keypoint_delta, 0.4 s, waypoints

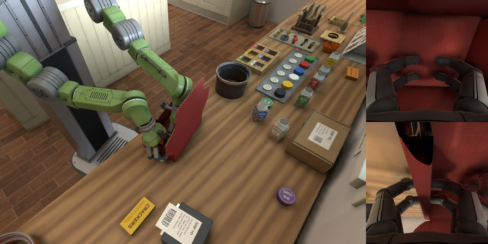R -67 706 418, 37 91 -21, 48 1 88, 6, tips 19 -12 126, 18 10 125, -18 9 127, -18 -13 126. L -11 727 553, 1 100 0, 46 0 89, 30, tips 19 24 131, 18 -22 130, -18 -24 131, -18 24 131. Base. Camera 727, 0 77 64, 100 0 0

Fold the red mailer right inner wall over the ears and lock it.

R502503502503499506498499495t500507495i500496498m500487493r500516488 L498511503502499508495500495t500501502i500495504m500496503r500503502
